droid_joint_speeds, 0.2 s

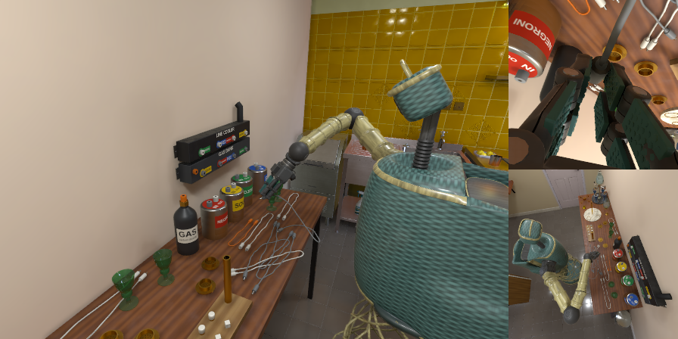R joints 120 47 70 135 -102 -49 48, 602 -11 282, 43 45 -78, -73 68 -1, 15. Torso joints 684. Base. Camera 46 934 804, 51 -78 -35, -84 -55 1

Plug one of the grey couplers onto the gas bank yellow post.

[0.09, -0.39, 0.05, -0.43, -0.16, -0.29, 0.69, 1.00, -0.001, 0.000, 0.000, 0.00]
